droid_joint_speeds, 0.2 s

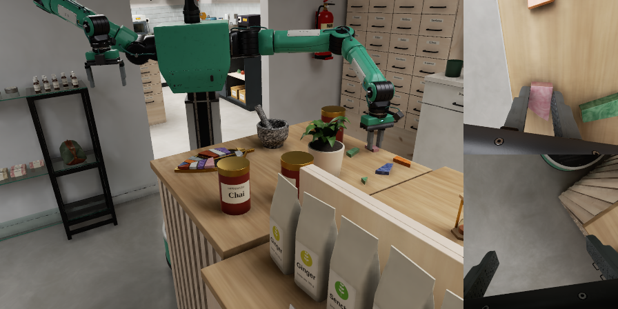R joints -13 126 24 132 122 -73 49, 393 -310 289, 0 0 -100, 0 100 0, 110. L joints 98 78 -121 75 -82 68 9, 512 687 22, -1 0 -100, 24 -97 0, 27. Torso joints 705. Base. Camera 1763 156 581, -91 -1 -41, 2 100 -5

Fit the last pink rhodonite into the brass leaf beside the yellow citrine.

[0.01, -0.01, -0.01, 0.01, 0.00, 0.00, 0.00, 0.00, 0.18, 0.09, 0.10, 0.15, -0.11, 0.25, 0.10, 0.99, 0.000, 0.000, 0.000, 0.00]
